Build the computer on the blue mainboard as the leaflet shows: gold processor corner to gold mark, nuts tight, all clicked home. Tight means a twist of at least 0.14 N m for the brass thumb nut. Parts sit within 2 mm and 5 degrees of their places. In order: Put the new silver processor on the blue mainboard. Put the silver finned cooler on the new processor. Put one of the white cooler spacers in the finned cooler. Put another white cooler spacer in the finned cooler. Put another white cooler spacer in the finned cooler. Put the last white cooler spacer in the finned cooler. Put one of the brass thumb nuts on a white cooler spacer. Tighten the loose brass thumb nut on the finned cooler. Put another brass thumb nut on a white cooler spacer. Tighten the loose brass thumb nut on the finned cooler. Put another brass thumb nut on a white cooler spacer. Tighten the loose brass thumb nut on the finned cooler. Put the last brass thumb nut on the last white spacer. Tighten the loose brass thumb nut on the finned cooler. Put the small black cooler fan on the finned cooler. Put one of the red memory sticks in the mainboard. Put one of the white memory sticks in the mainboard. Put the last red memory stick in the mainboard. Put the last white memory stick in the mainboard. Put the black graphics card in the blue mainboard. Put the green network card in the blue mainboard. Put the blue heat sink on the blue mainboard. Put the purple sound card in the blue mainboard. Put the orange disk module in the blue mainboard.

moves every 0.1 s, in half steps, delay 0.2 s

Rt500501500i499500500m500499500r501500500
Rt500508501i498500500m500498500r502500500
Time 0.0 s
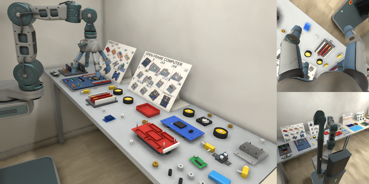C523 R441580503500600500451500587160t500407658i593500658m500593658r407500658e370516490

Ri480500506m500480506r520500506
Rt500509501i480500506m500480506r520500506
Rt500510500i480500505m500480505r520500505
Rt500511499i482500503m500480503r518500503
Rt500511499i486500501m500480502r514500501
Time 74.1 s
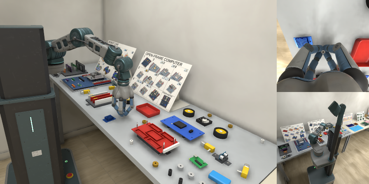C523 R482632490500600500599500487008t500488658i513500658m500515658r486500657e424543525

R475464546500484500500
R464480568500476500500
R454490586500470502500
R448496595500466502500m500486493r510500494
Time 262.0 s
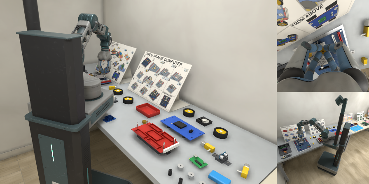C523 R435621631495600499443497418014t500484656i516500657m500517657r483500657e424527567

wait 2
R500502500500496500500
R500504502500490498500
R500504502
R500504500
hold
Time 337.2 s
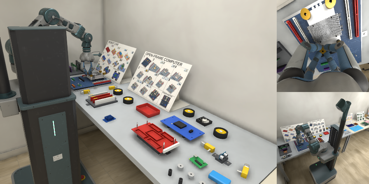C523 R405623626500600500451500413017t500482657i518500657m500518657r482500658e361523581

hold
Ri502500500
Rt500498500i502500501m500502500r498500500
R500498500t500498501m500502501
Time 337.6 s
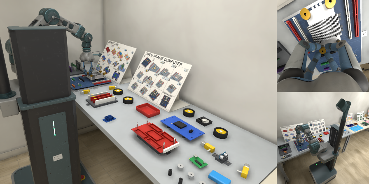C523 R405623626500600500451500413026t500478657i522500656m500522656r477500657e361523581

R500492500i502500501r499500501
R500488500500496500500
R500490500500472500500e497502496
R500494500500442500500e497504496
R500496500500414500500
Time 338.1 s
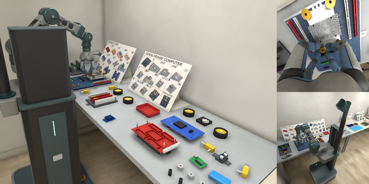C523 R405622626500600500452500412029t500476657i524500657m500524657r476500657e361522580

R500498500500394500500
R500500500500386500500
R500500500500384500500e497504496
R500500500500384500500
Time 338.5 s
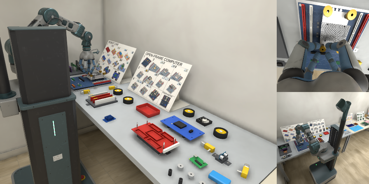C523 R405621626500600500509500400029t500476658i524500657m500524657r476500658e361523580

R500500500500384500500
R500500500500384500500
R500500500500384500500
R500500500500384500500e497504496
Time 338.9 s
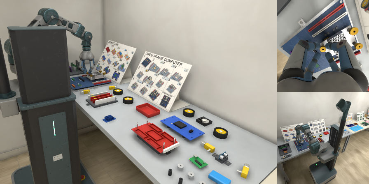C523 R405621626500600500588500452029t500476658i524500657m500524657r476500658e361523580

R500500500500386500500
R500500500500386500500
R500500500500384500500
R500500500500384500500e500508498
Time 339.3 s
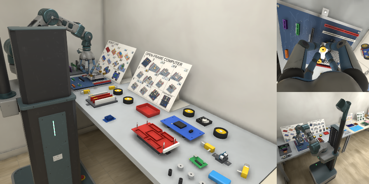C523 R405621626500600500594500535029t500476658i524500657m500524657r476500658e360523579

R500500500500384498500
R500500500500384498500
R500500500500384500500
R500500500500384500500
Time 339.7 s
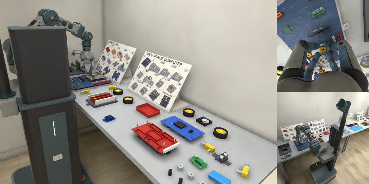C523 R405621626500600500534500594029t500476658i524500657m500524657r476500658e360524579

R500500500500386498500
R500500500500386498500e495506497
R500500500500384500500
R500500500500384500500
